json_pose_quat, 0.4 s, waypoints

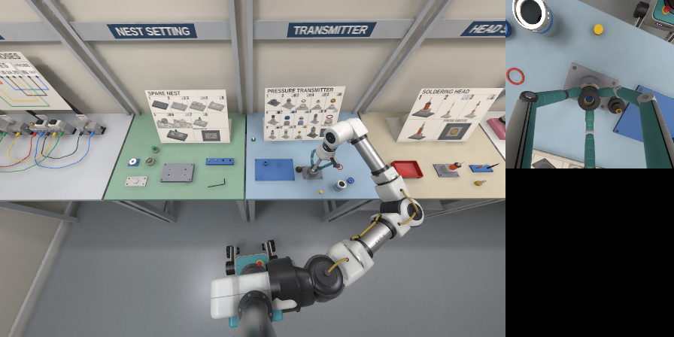R 517 -391 922, 0 -1 -100, 26 97 -1, 31, tips 0 -22 199, 17 11 199, -20 12 200. Base. Camera 129 -18 1777, 44 -5 -89, -11 -99 -1
{"arm": {"position": [0.517, -0.391, 0.922], "rotation": [0.000, -0.129, -0.992, 0.003], "gripper": 0.031, "thumb": [0.000, -0.022, 0.199], "index": [0.017, 0.011, 0.199], "middle": [-0.020, 0.012, 0.200]}, "base": [0.000, 0.000, 0.000]}

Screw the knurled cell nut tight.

{"arm": {"position": [0.518, -0.390, 0.922], "rotation": [0.001, -0.460, -0.888, -0.001], "gripper": 0.016, "thumb": [0.000, -0.006, 0.194], "index": [0.000, 0.004, 0.193], "middle": [-0.001, -0.005, 0.192]}}
